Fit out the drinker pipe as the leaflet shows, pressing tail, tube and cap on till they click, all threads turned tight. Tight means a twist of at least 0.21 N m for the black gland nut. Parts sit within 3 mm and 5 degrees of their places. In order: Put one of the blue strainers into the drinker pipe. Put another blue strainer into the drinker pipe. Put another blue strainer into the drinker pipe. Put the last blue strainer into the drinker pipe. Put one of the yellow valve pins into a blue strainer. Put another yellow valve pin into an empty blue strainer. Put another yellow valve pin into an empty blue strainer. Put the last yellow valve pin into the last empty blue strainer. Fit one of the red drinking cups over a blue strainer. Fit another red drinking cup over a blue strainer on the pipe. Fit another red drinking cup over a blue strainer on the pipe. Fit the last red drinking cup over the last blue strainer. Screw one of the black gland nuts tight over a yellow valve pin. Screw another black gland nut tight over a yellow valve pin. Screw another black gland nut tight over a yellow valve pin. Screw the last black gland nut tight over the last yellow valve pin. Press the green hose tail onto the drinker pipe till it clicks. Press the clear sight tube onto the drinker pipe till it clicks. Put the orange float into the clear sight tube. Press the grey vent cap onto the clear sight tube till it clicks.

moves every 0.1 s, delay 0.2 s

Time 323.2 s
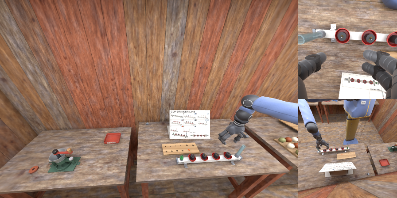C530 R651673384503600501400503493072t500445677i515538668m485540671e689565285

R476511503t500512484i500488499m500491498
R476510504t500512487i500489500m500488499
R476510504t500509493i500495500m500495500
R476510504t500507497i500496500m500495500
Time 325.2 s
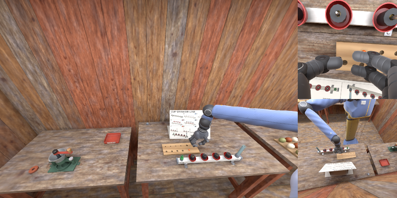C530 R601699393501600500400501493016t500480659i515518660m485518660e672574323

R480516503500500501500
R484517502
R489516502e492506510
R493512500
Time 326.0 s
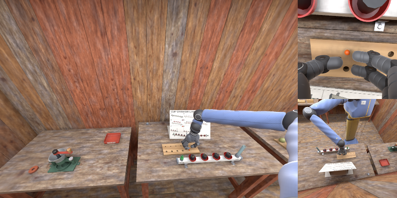C530 R589711396500600500400500493016t500480659i515518660m485518660e664579333

hold
R500499499
hold
R500498498
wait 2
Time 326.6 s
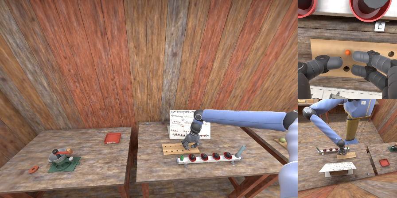C530 R589712396500600500400500493016t500480659i515518660m485518660e664580333

R499503499
R500509499
R500512499
R499512500
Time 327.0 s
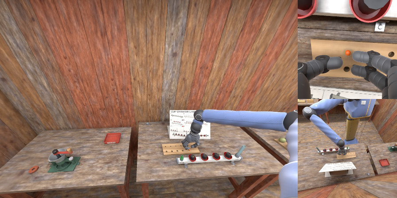C530 R589713396500600500400500493016t500480659i515518660m485518660e664580333

R499510500
R499509498
R499507498
R499505499
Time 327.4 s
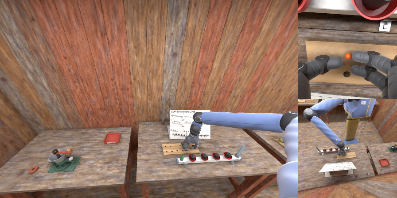C530 R589718396500600500400500493016t500480659i515518660m485518660e663582334

hold
hold
Rt500505500i500496500m500496500
Ri500495500
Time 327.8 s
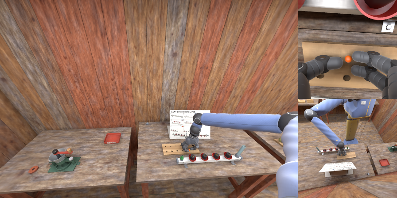C530 R589720396500600500400500493016t500480658i515518660m485518660e662583334

Rt500505500m500495500
Rt500503500i500495500m500496500
Rt500498500i500500501m500496500
Ri500501500m500496500
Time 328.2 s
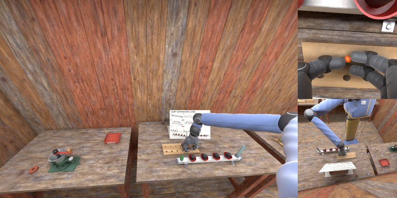C530 R589720396500600500400500493006t500485658i515514660m485513660e662583334

Rm500496500
Rm500496501
Rt500501500i500500501m500501500
hold
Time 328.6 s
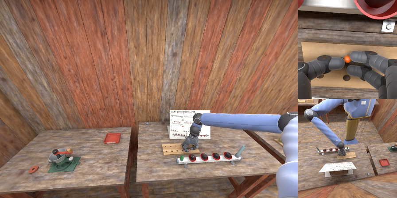C530 R589720396500600500400500493006t500483658i515514659m485509659e662583334

Ri500499500m500502500
hold
hold
hold
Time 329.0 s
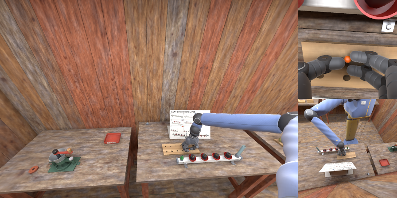C530 R589720396500600500400500493006t500484658i515514659m485510659e662583334

R499498499
hold
R499496499
R499495498
R499494498
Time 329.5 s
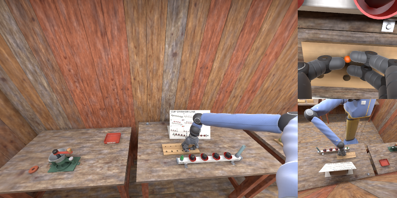C530 R589720396500600500400500493005t500484658i515514659m485510659e662583334

R499493499
R499493499
R499495499
hold
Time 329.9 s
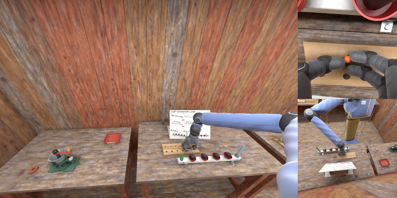C530 R589718396500600500400500493005t500484658i515514660m485510659e663582333

hold
hold
R503490498
R508481497
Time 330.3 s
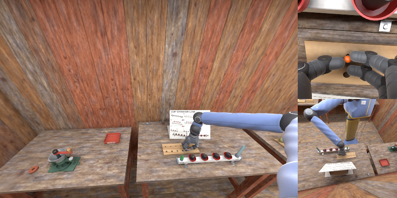C530 R589718396500600500400500493005t500484658i515514660m485510659e663582333

R521474494
R533471491e520484474
R544470489e524482466
R551471488e525484461
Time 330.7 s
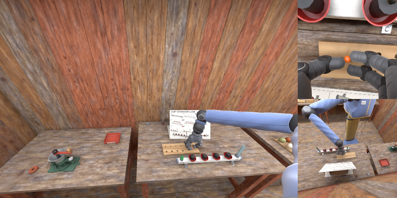C530 R598708394500600501400500493005t500484658i515514660m485510659e669577326

R554473488e524486459
R554473488e521488460
R554472488e519488461
R553473488
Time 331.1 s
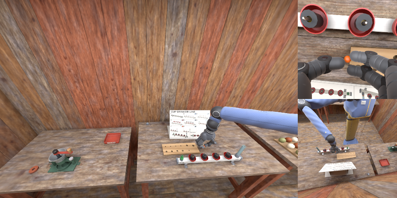C530 R617698390500600501400500493005t500484658i515514660m485510659e677572313

R554473487
R554473487
R554473487
R553473488
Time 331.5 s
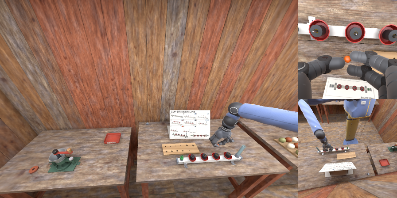C530 R644686386500600501400500493005t500484658i515514660m485510659e687566291

R553473488
R552474488
R545478489
R538484491
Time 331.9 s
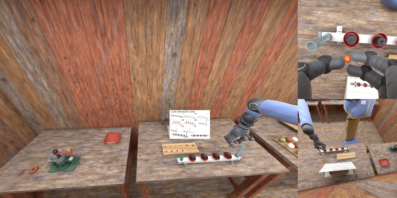C530 R665676382500600501400500493005t500484658i515514660m485510659e690564281

R526493494
R514500496
R506501497
Re500504502
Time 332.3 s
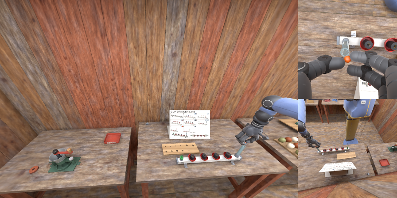C530 R679672379500600500400500493005t500484658i515514660m485510659e691563274

hold
R498498499
hold
hold
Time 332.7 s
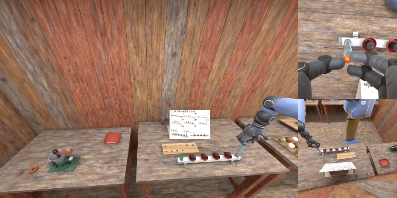C530 R680671379500600500400500493005t500484658i515514660m485510659e691563273

hold
R498499499
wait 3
R499503498
R499508498
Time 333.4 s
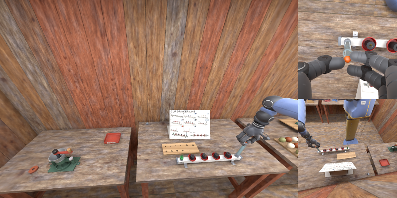C530 R680672379500600500400500493005t500484658i515514660m485510659e691563273

R499510498
R499508499
R499504499
hold
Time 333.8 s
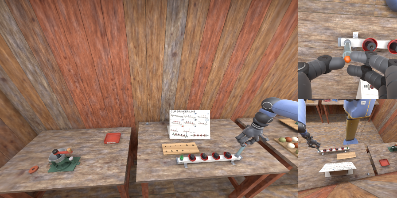C530 R680676379500600500400500493005t500484658i515514660m485510659e691563274

hold
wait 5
R500498498
hold
Rt500498500i500502500m500502500
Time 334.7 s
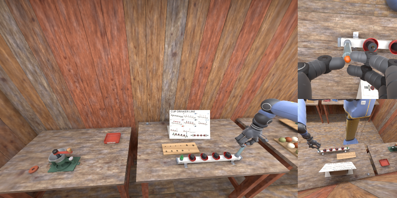C530 R680677379500600500400500493005t500484658i515514660m485510659e691563274

Rt500497500i500503500m500503500
Rt500496500i500504500m500504500
Rt500498500m500506500
hold
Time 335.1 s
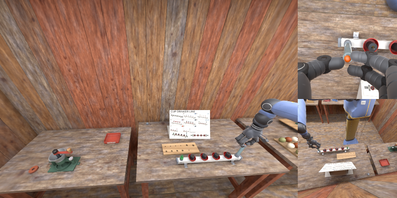C530 R680677379500600500400500493008t500482658i515515660m485511659e691563274

Rm500504501
Rt500500501
hold
hold
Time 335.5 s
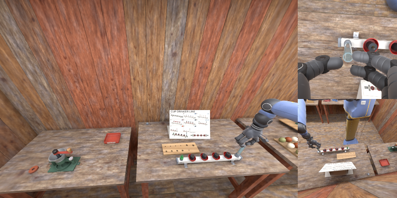C530 R680677379500600500400500493015t500480658i515518660m485517660e691563274

hold
Ri500500501
Rt500493507i500507507m500507507
Rt500474517i500528518m500528518
Rt500451520i500554520m500554520
Rt500443512i500562510m500562510
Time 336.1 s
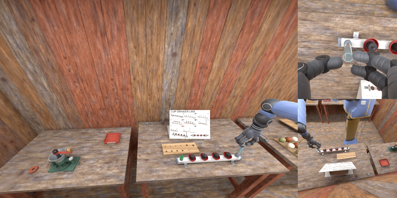C530 R680677379500600500400500493018t500479660i515519662m485519662e691563274

Rt500457502
Rt500473496i500523496m500523496
hold
Ri500503499
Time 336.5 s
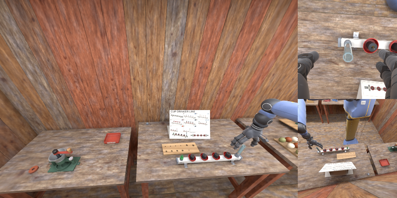C530 R680677379500600500400500493140t500420680i515582680m485583680e691563274

R498497499t500502500i500497500m500498500
R495490500t500512500i500488500m500489500
R490483502m500489500
R476481506501500500500t500510499i500490499m500490499
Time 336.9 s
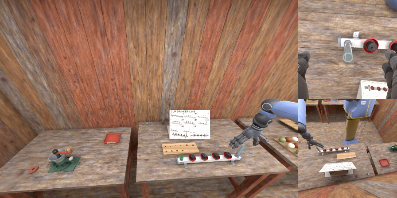C530 R680676379500600500400500493152t500409677i515589678m485590678e691563274

R461485512t500507499i500490499m500490499
R448493517501500500500t500506500i500489500m500489500
R440501520501500500500t500506500i500488500m500489500
R437507520501500500500t500507500i500488500m500488500
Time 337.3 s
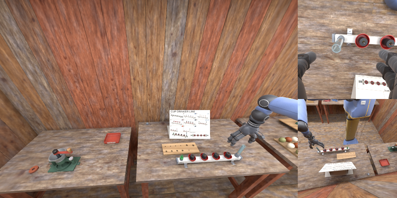C530 R668670383500600502400500493126t500424677i515572678m485573678e690563280

R437510520502500501500t500507500i500488500m500489500
R438510520t500508500i500488500m500488500e489505539
R438508519t500508500i500488500m500488500e486504542
R437508520502499500500t500509500i500488500m500488500e483504544
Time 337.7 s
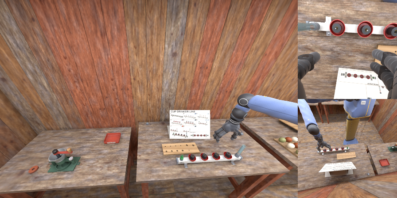C530 R642674391500600504400501493104t500432677i515558678m485559678e686566295

R437510519t500509500i500488500m500488500e481505544
R437510519502500501500t500509500i500488500m500488500
R437509520t500509500i500488500m500488500
R438509520502500501500t500509500i500495500m500489500
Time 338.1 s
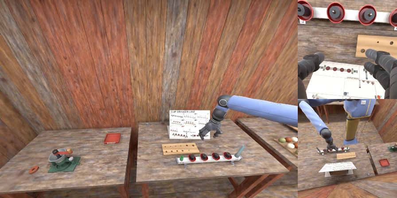C530 R618678399501600505400501493082t500441677i515545678m485547678e679568310

R437509520502500500500t500511500i500495500m500495500
R437509519502500500500t500512500i500496500m500496500e467508546
R437509520t500512500
R438508520502500500500t500503499i500497499m500496499
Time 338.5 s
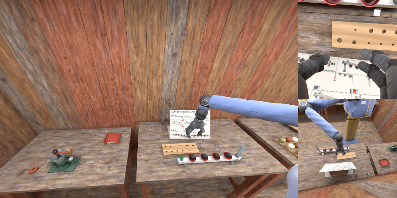C530 R591683407500600507400500493060t500453677i515536678m485534678e667571329

R437509520t500513496i500489497m500488497
R437510520502500501500t500503500i500499500m500499500
R437510520502500501500t500512498i500493499m500494499e456504538
R438509522503500500500t500498502i500506502m500506502e451496539
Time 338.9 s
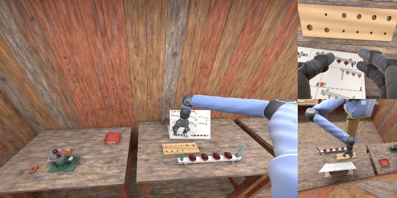C530 R564687416500600509400501493044t500463676i515530677m485529677e650575349

R440508525m500505501e450498536
R441510527502499500500e447508533
R443509531502499501500i500502500e448509529
R447509536503500501500
